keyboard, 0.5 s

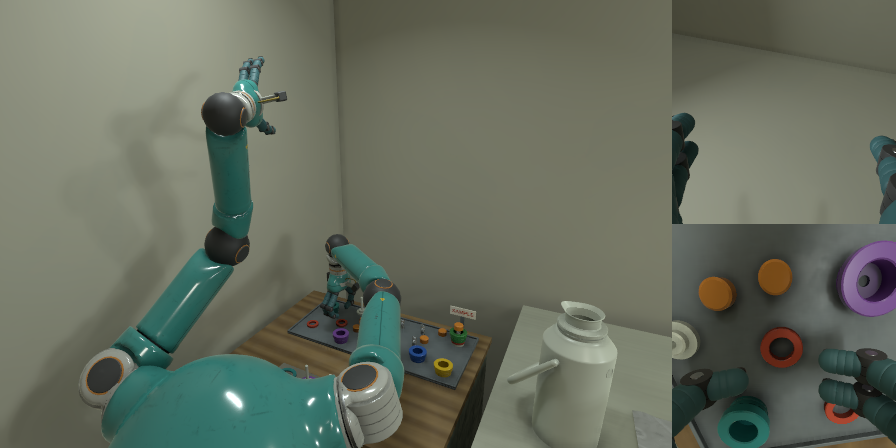R -19 709 1168, 0 100 0, -65 0 -76, 46, tips 0 -32 129, 12 31 131, -12 31 130. L -162 26 952, 12 -8 99, 13 99 6, 126, tips 0 75 145, 12 -74 147, -12 -74 147. Base. Camera 756, -2 33 94, 100 5 0

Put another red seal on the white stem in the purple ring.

R> d3 f16 w1
